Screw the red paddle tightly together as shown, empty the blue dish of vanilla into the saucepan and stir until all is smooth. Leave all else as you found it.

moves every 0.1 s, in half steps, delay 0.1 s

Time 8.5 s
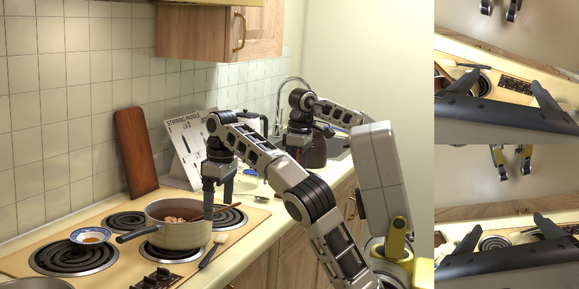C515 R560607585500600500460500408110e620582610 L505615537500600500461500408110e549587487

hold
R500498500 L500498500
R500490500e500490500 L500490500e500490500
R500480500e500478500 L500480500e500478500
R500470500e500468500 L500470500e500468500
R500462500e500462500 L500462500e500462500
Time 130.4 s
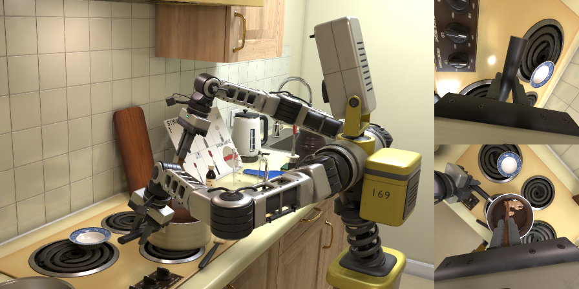C515 R477602599467594492455492589009e555570640 L452646559463591520422458547023e510596486

R509532505501500498500
R509496505
R502462507
R485460511503500499500
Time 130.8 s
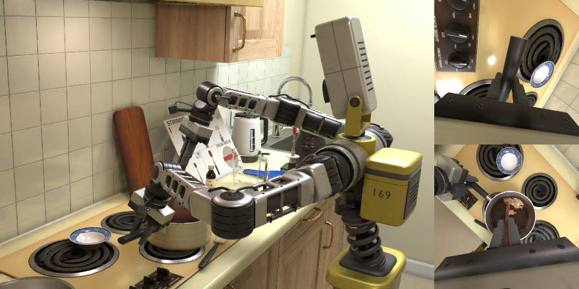C515 R478603600467594491455493589009e555569641 L452646558463591520422458546023e510596486

R475478514504500501500e502478462
R480518512e500494489
R493546506
R505550504
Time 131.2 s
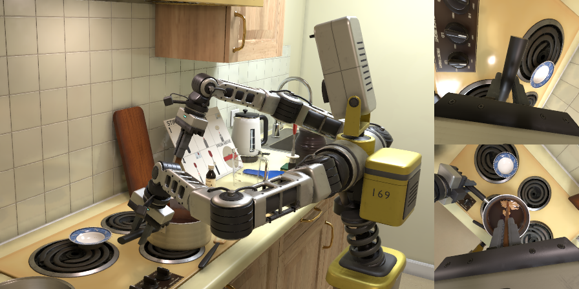C515 R475602602467594493455491589009e555568639 L452646559463591520422458547023e510596487

R510532502
R508494501
R505460504
R496456516
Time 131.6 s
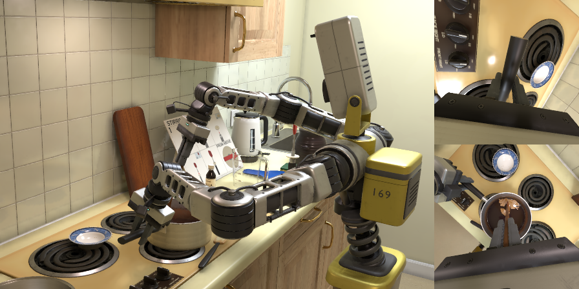C515 R477603603467594493455491589009e556567641 L452646559463591520422458547023e510596486

R487474527504500501500
R489518522
R497550507
R504552500
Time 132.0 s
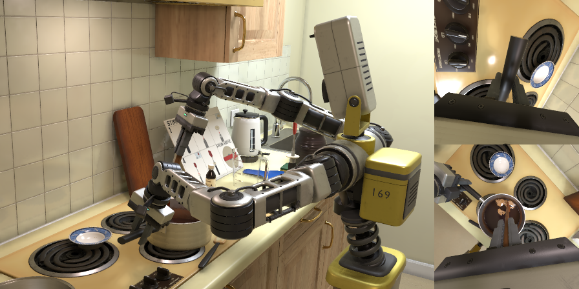C515 R475602607466594495455489589009e556568642 L452646559463591520422458547023e510596486

R509530499499500497500
R510492497
R504458500
R495456509501500498500
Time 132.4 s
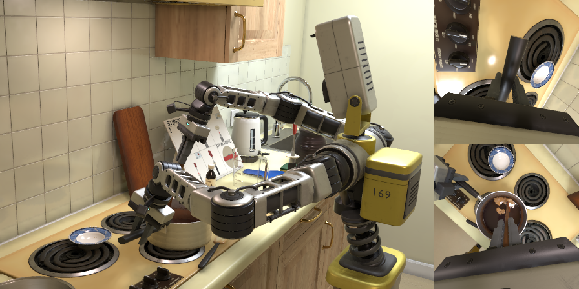C515 R477603607467594494455490589009e557567643 L452646559463591520422458547023e510596486

R488476521
R489518517502500501500
R498548506
R505550498
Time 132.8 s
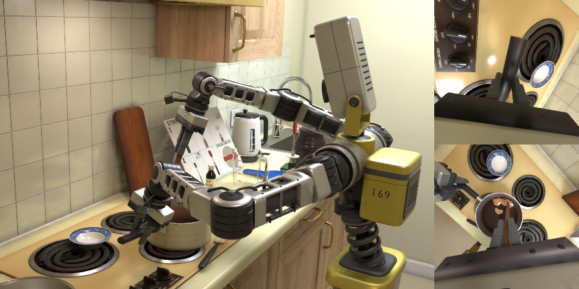C515 R475602610467594495455489589009e556568643 L452646559463591520422458547023e510596486

R510530497
R510490497
R504454500
R492452510
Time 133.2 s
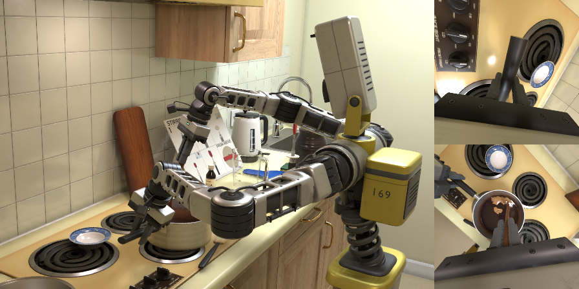C515 R477604609467594495455489589009e557567645 L452646559463591520422458547023e510596486

R484476519502500501500
R485518516
R496548505
R504552500
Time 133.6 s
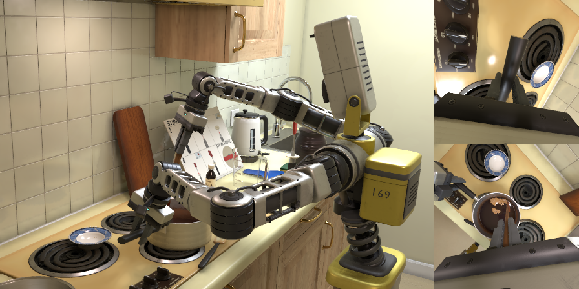C515 R474602612467594496455488589009e556568644 L452646559463591520422458547023e510596486

R508530497
R509488493499500497500
R506454496
R497452507
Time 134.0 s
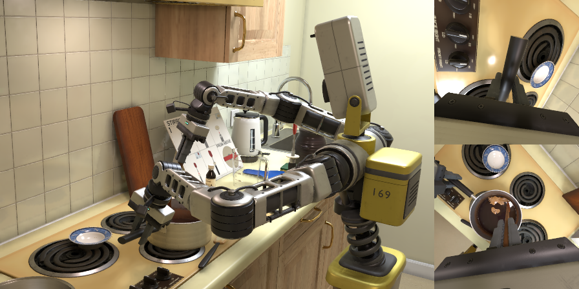C515 R476603611467594496455488589009e557567645 L452646559463591520422458547023e510596486

R491474518502500501500
R492518514
R499550504
R504552500
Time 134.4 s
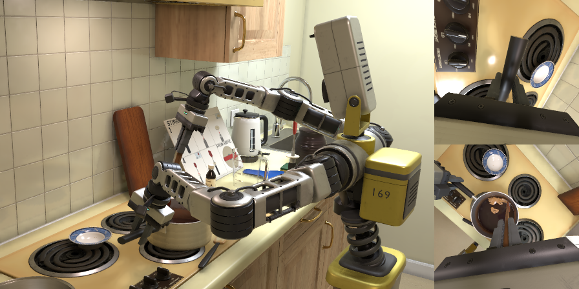C515 R475602614467594497455488589009e557568646 L452646559463591520422458547023e510596486

R508530497
R509484493
R510450487497500497500
R521448468495500496500
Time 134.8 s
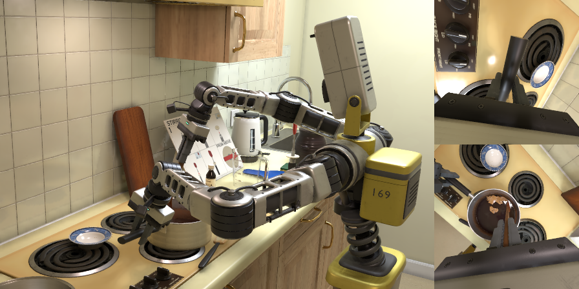C515 R477603613467594497456487589009e557567646 L452646559463591520422458547023e510596486

R537468450495500496500
R543488439495500496500
R542496441493500495500
R536500447493500495500
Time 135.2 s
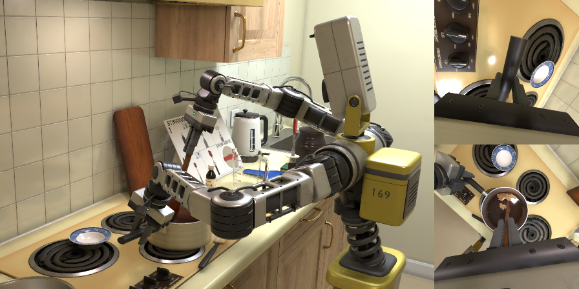C515 R484598602470595493455492589009e558564645 L452646559463591520422458547023e510596487

R529498460494500498500
R521500469496500499500
R514500480
R507500488499500497500
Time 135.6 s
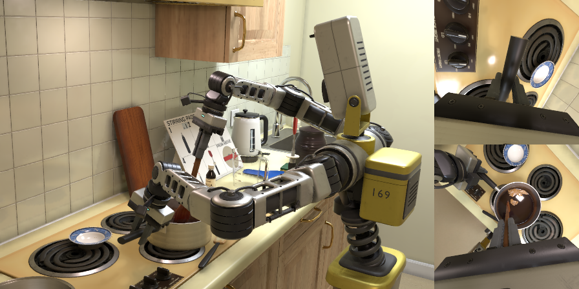C515 R490597594471595490455496589009e559563645 L452646559463591520422458547023e510596486

R503500493
R501500496
hold
hold
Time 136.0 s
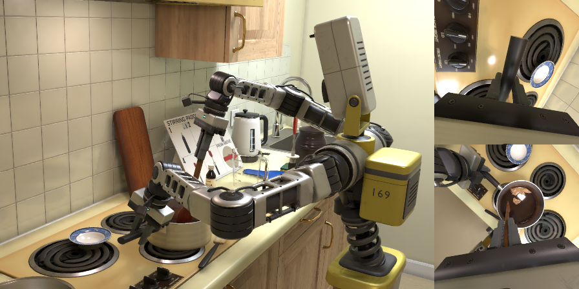C515 R491597592472596490455497589009e558563644 L452646559463591520422458547023e510596486

R500500500
hold
hold
R478500513501500503500
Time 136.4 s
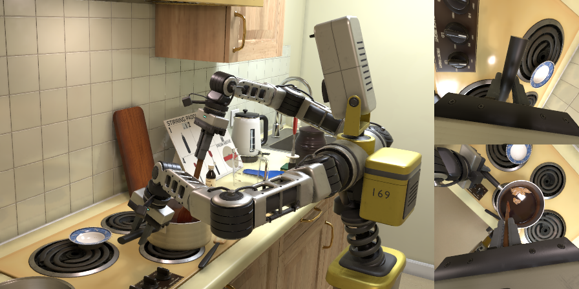C515 R491597592472596490455497589009e558563644 L452646559463591520422458547023e510596486

R455502527502500505500
R446504533502500505500
R446502533504500506500
R447502531504498506500
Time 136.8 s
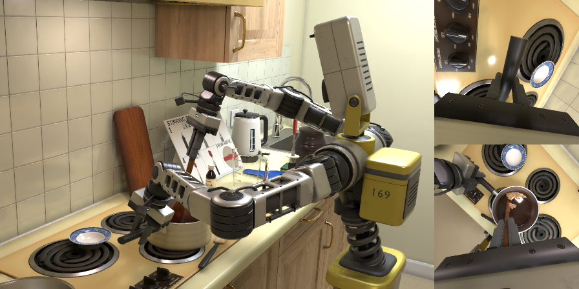C515 R482598598470595491455494589009e557565640 L452646559463591520422458547023e510596486

R452506530504500506500e496504466
R469526520e501504487
R488542508501500503500e497512514
R498546499
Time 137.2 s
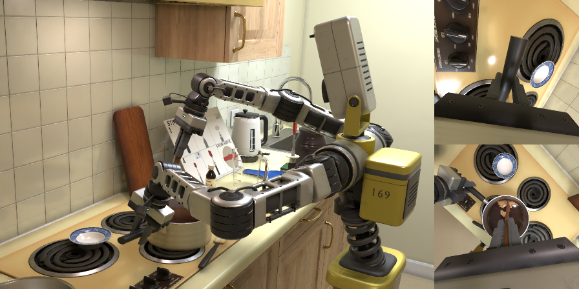C515 R474602603467594493456491589009e556567637 L452646559463591520422458547023e510596487

R503536499
R517526500
R531518503500500494500
R537514504
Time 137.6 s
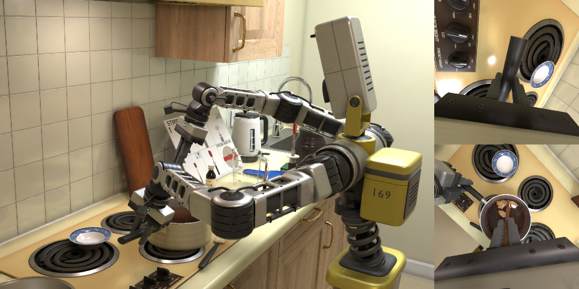C515 R476606603465593493455490589009e557566644 L452646559463591520422458546023e510596487

R540514503502500490500
R540512501500500489500
R542510502
R542510502499500491500
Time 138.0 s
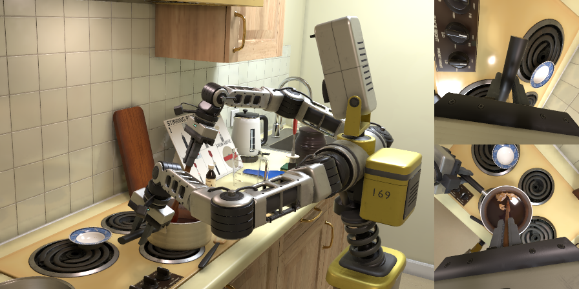C515 R484606604468594494456491589009e560564651 L452646559463591520422458546023e510596487

R539504500499500491500
R524476499
R508448495
R501450475496500499500
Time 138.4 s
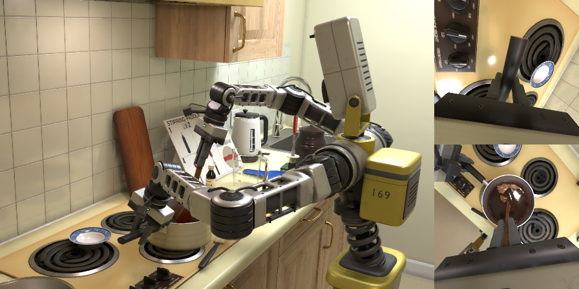C515 R491603604471596493455493589009e561561652 L452646559463591520422458547023e510596486

R502472458
R502488458496500500500
R500496466
R499500476
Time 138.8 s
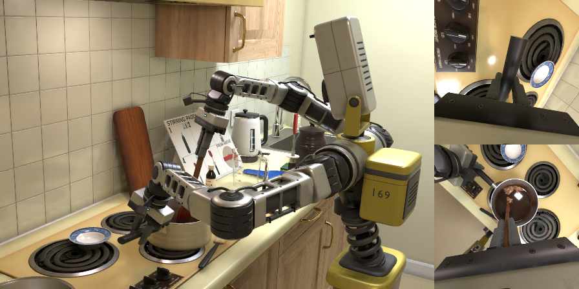C515 R491597596472596491455496589009e560560647 L452646559463591520422458547023e510596486

R498500482498500499500
R501500487
R501500492
hold
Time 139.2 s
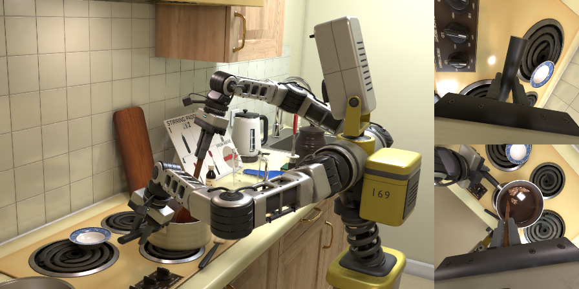C515 R491597593472596490455497589009e560560644 L452646559463591520422458547023e510596486

R498500499
hold
hold
hold
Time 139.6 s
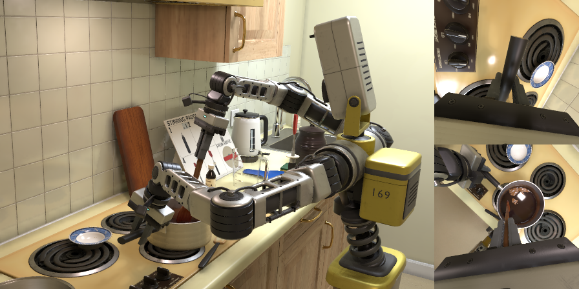C515 R491597592472596490455497589009e560560644 L452646559463591520422458547023e510596486

hold
hold
hold
hold
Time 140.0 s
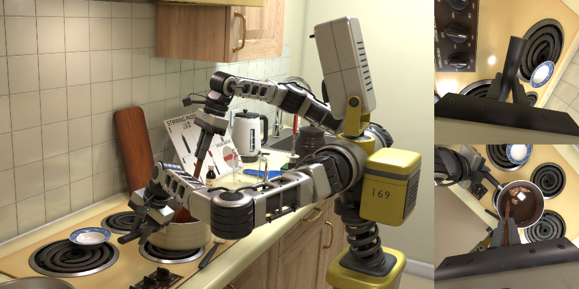C515 R491597592472596490455497589009e560560644 L452646559463591520422458547023e510596486

hold
hold
hold
hold
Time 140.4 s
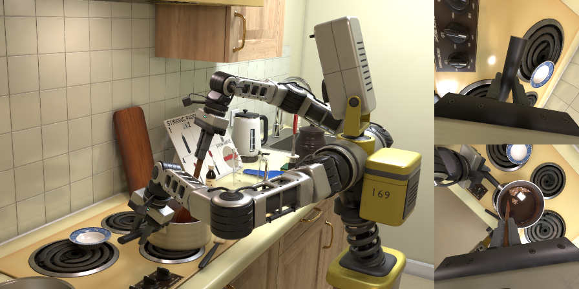C515 R491597592472596490455497589009e560560644 L452646559463591520422458547023e510596486

hold
hold
hold
hold
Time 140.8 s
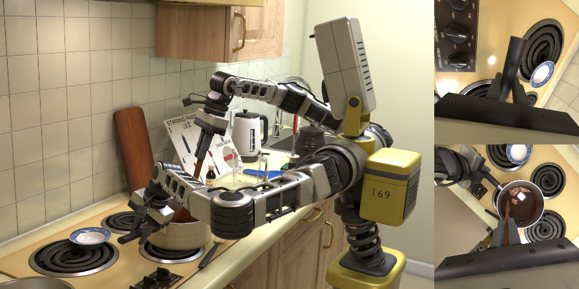C515 R491597592472596490455497589009e560560644 L452646559463591520422458547023e510596486

hold
R459520501495500507500
R422540508495500513500
R416550538501500513500
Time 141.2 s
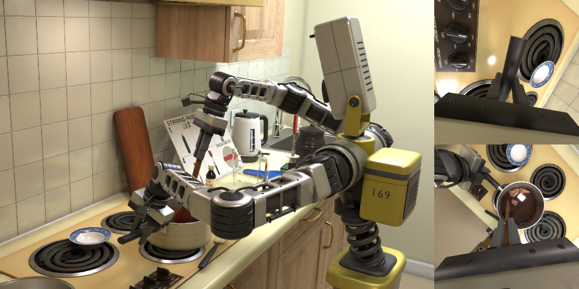C515 R485600593469594488455497589009e557564642 L452646559463591520422458547023e510596486

R438544570511500511500
R476530594517500505500
R509524602525504501500
R549516584524506494500
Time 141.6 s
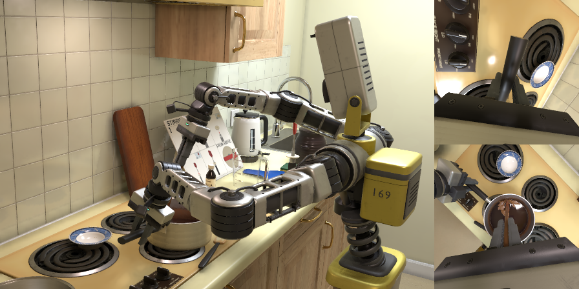C515 R477606607465593491454491588009e558567649 L452646559463591520422458547023e510596487

R578508552517504485500
R592502506507502481500
R588494461496502483500
R563496428488502487500
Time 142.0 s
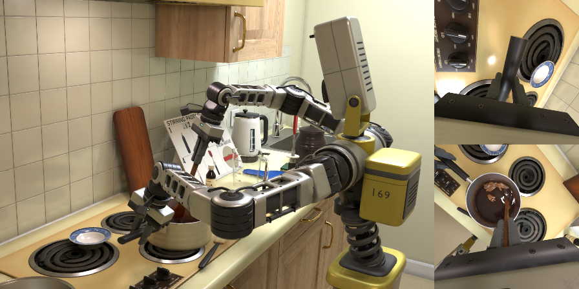C515 R493607613473596499455488589009e564562659 L452646559463591520422458547023e510596486

R527498410483500493500
R482502409482498502500
R446504425486500509500
R419506460492500514500
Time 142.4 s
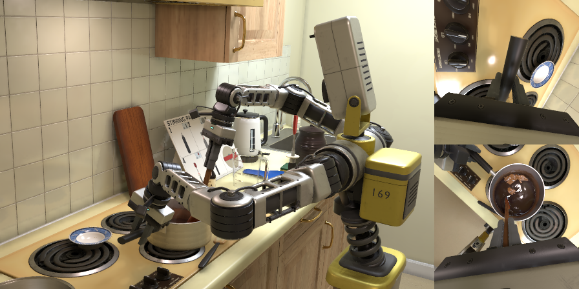C515 R495607596476596488455500589009e559564650 L452646559463591520422458547023e510596486

R407508496500500517500
R416506540507500516500
R437502574514500514500
R470502598520502510500
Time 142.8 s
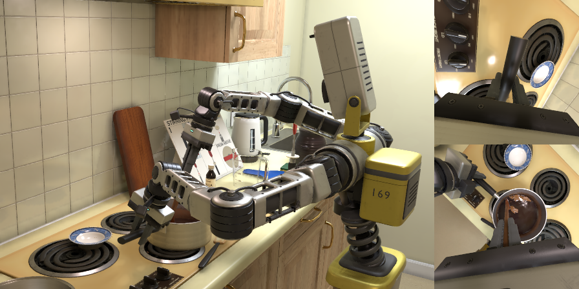C515 R478608597468594487454496589009e556568642 L452646559463591520422458547023e510596487

R509502604525504503500
R552504587524504494500
R579506561520506486500
R591506510510504480500
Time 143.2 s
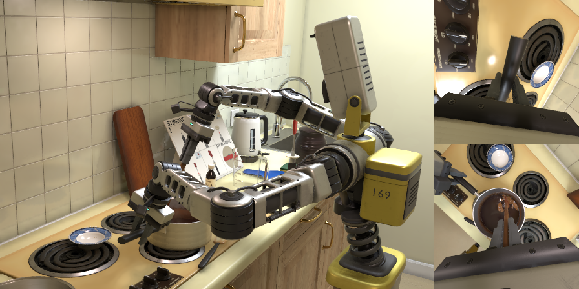C515 R483607614466594496455487588009e562564657 L452646559463591520422458547023e510596486

R588500466500502478500
R564500429489500483500
R526498411481500493500
R481502411482500502500
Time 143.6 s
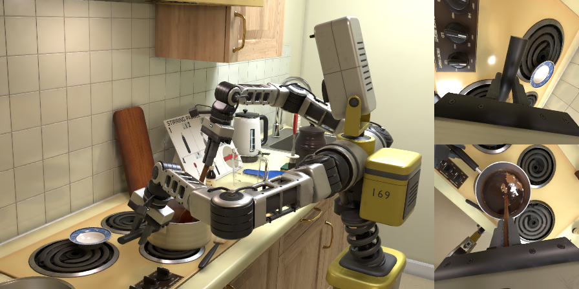C515 R498607605477597494455495589009e562563656 L452646559463591520422458547023e510596486

R444504424486500509500
R417506459492500516500
R406506500499500519500
R414504539506498517500
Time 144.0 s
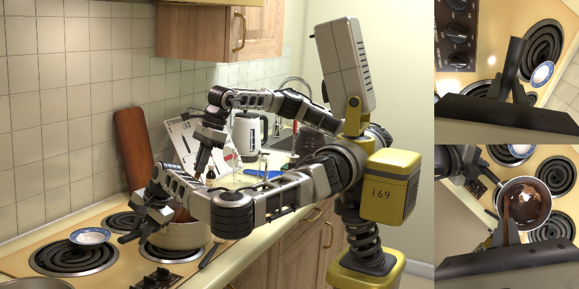C515 R486608593472595487456499590009e557567643 L452646559463591520422458547023e510596486

R434502571511498517500
R473500592515500510500
R512496597518502503500
R555498579518504492500
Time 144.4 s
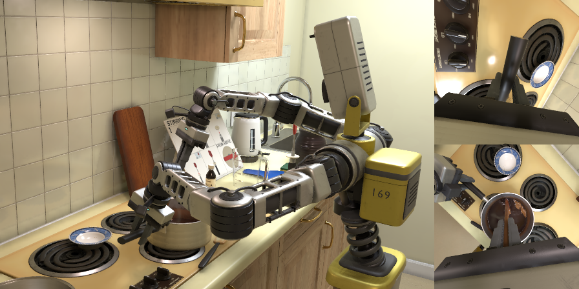C515 R476608607464593493454490588009e558567649 L452646559463591520422458547023e510596487

R585498552515506484500e534466561
R595500509508504480500
R590500467500502478500
R561498427489500485500
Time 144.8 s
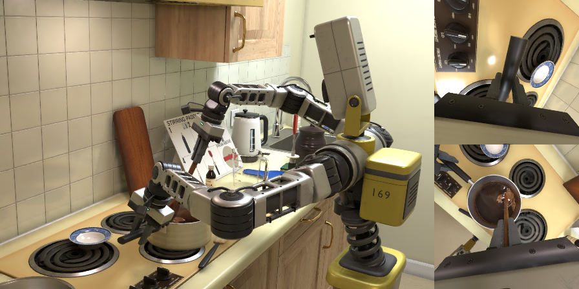C515 R492607613472596499455488589009e564562659 L452646559463591520422458547023e510596486

R527500408481500493500
R481504411482500502500
R445504427486500509500
R419506460492500514500
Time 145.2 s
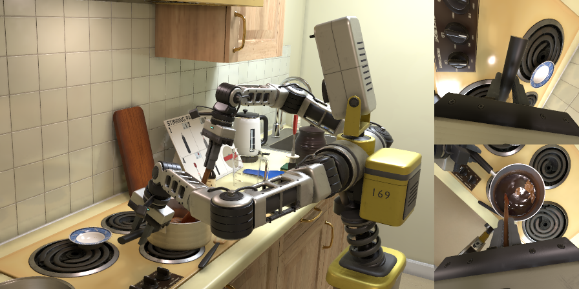C515 R495607596476596488455500589009e559564650 L452646559463591520422458547023e510596486

R406506498500500517500
R414504539506500517500
R432502570511498517500
R471498592515500512500
